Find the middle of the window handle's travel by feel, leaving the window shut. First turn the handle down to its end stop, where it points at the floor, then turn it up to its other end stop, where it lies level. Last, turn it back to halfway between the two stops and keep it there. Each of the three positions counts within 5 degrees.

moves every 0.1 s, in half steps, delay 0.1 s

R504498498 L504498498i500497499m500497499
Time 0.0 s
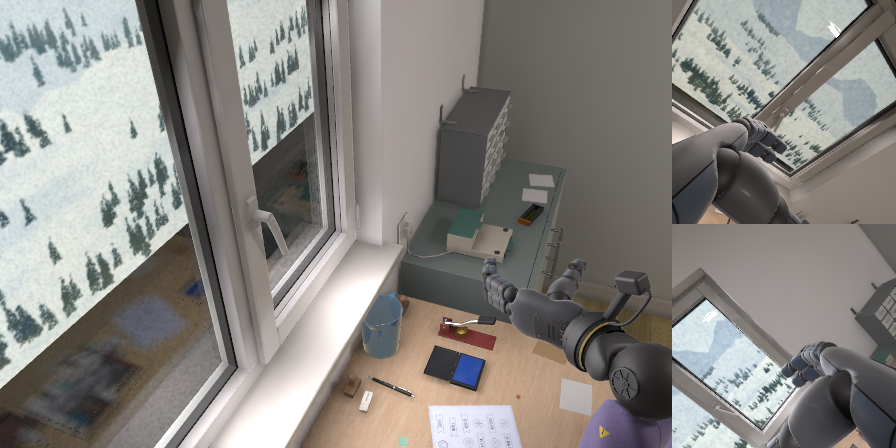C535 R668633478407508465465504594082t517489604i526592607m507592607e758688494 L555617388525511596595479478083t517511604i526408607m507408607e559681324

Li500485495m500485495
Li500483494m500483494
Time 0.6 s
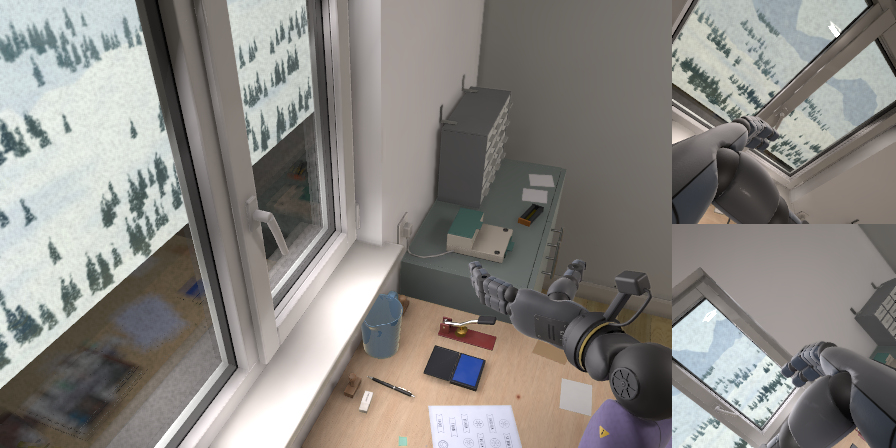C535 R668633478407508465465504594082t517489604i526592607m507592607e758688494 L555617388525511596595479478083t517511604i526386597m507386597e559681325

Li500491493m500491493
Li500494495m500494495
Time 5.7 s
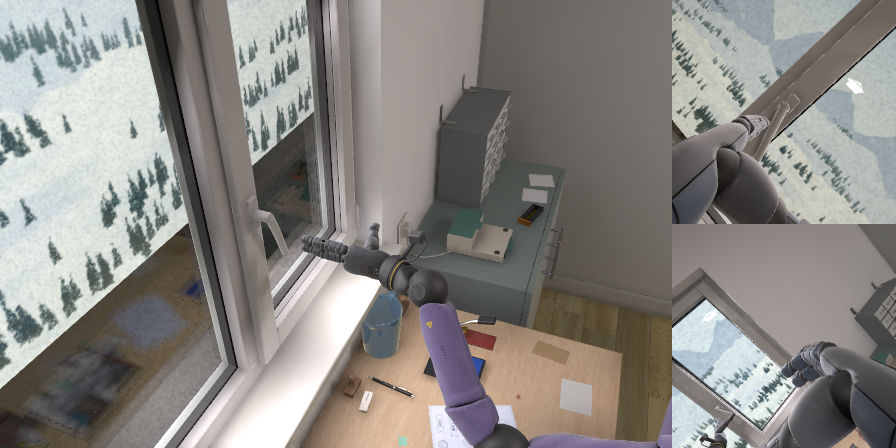C535 R668633478407508465465504594082t517489604i526592607m507592607e758687494 L498663476479499598598502521083t517511604i526370585m507370585e557712385

L502510530500502500500
L495520548
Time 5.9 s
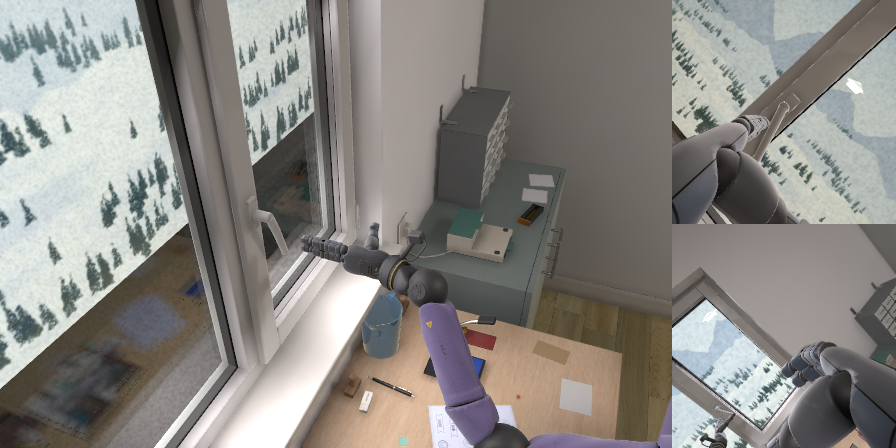C535 R668633478407508465465504594082t517489604i526592607m507592607e758687494 L498664477479499598598502521083t517511604i526370585m507370585e557712386

L488522559500502498500
L480520557500502498500
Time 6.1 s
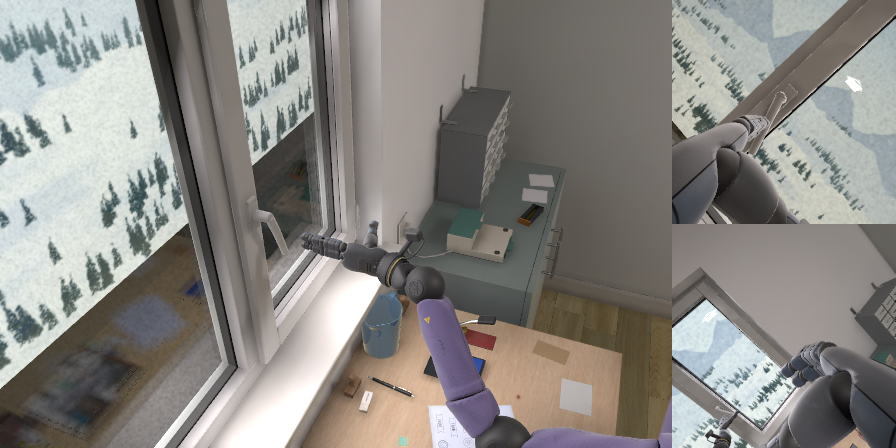C535 R668633478407508465465504594082t517489604i526592607m507592607e758687494 L497666482480499598598502520083t517511604i526370585m507370585e559712390

L471516546500502498500
L466510532
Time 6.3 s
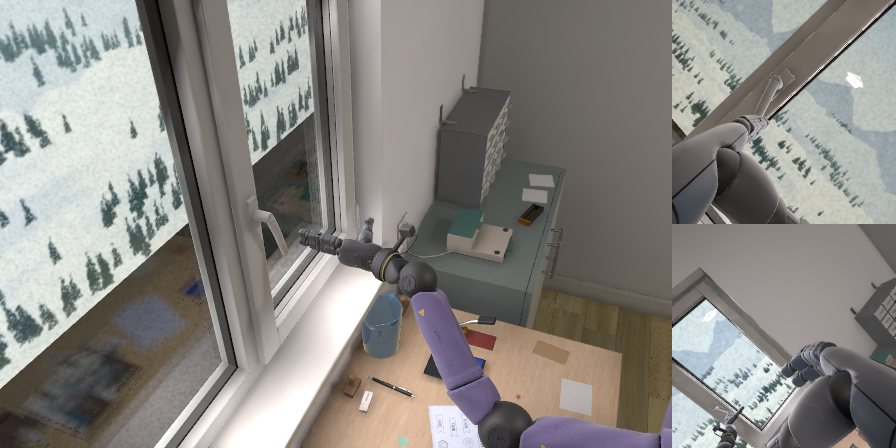C535 R668633478407508465465504594082t517489604i526592607m507592607e758687494 L495669489481500598598501519083t517511604i526370585m507370585e561709396

L467504518500502500500
L472502504
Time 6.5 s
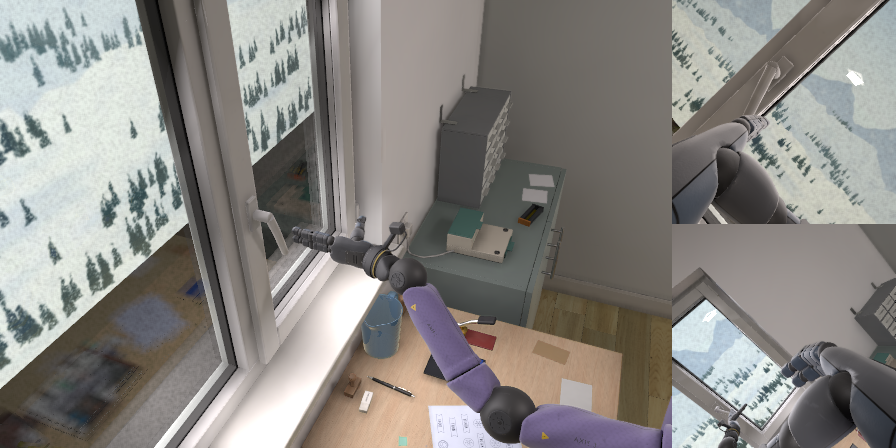C535 R668633478407508465465504594082t517489604i526592607m507592607e758687494 L491670493481500598598501519083t517511604i526370585m507370585e562705401

L479502491
L487502485500498498500
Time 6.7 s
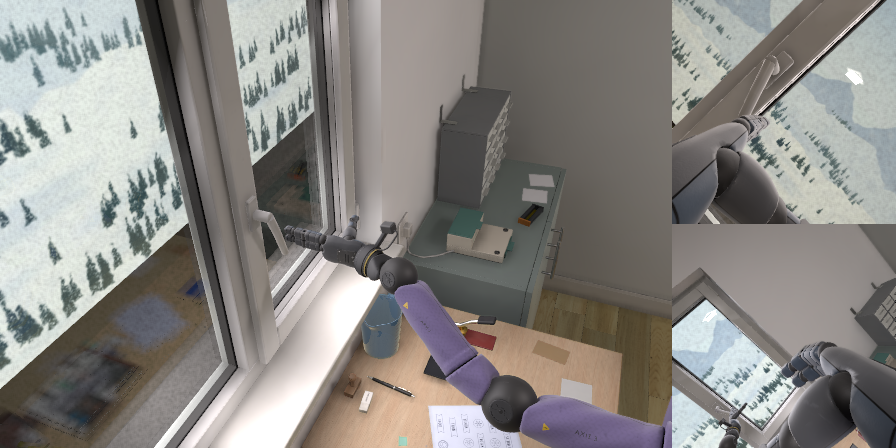C535 R668633478407508465465504594082t517489604i526592607m507592607e758687494 L488671494482500598598501518083t517511604i526370585m507370585e562702402

L491502483
L491506479500498500500
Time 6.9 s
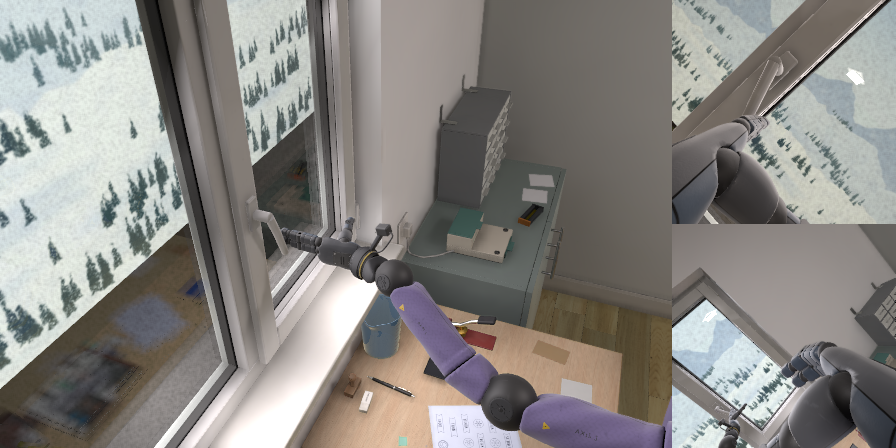C535 R668633478407508465465504594082t517489604i526592607m507592607e758687494 L486671493482500598598501518083t517511604i526370585m507370585e562701402

L484510471500496500500i500498496m500498496e491504485
L480512465500492498500i500495493m500495493e491506483
